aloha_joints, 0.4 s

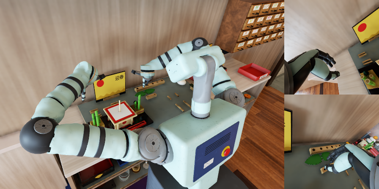R joints 134 39 -117 99 -119 89 -63, 573 -89 936, 15 13 -98, 55 -84 -2, 12, tips 13 27 104, 20 51 106, 6 51 105. L joints 145 98 -115 121 -125 90 -136, 498 331 1054, 0 0 -100, -94 -34 0, 22, tips 13 -22 105, 20 -57 105, 5 -57 105. Torso joints 163. Base. Camera -179 444 1584, 65 -45 -62, -53 -84 5
[2.534, 1.711, -2.000, 2.118, -2.178, 1.566, -2.375, 0.27, 0.013, -0.022, 0.105, 0.020, -0.057, 0.105, 0.005, -0.057, 0.105, 2.336, 0.688, -2.039, 1.730, -2.076, 1.557, -1.102, 0.15, 0.013, 0.027, 0.104, 0.020, 0.051, 0.106, 0.006, 0.051, 0.105, 0.163, 0.000, 0.000, 0.000]

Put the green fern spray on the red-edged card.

[2.534, 1.712, -2.001, 2.118, -2.178, 1.566, -2.376, 0.27, 0.013, -0.022, 0.105, 0.020, -0.057, 0.105, 0.005, -0.057, 0.105, 2.152, 0.970, -2.032, 1.828, -2.259, 0.972, -1.386, 0.14, 0.013, 0.027, 0.105, 0.020, 0.052, 0.105, 0.006, 0.052, 0.105, 0.163, 0.000, 0.000, 0.000]
